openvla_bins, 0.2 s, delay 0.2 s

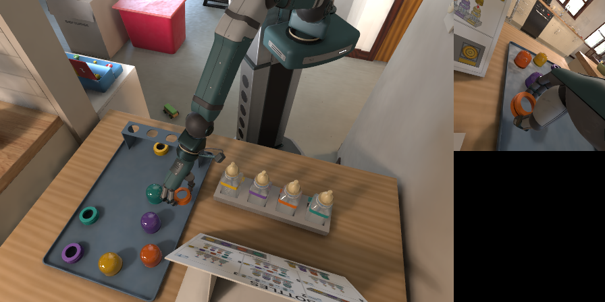R -136 132 836, 4 65 76, -72 55 -43, 47, tips 15 16 124, 21 78 125, 4 77 125. Base. Camera 812, 2 -60 -80

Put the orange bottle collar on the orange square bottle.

156 125 106 127 121 120 85 128 128 128 128 128 128 128 128 128 128 128 128
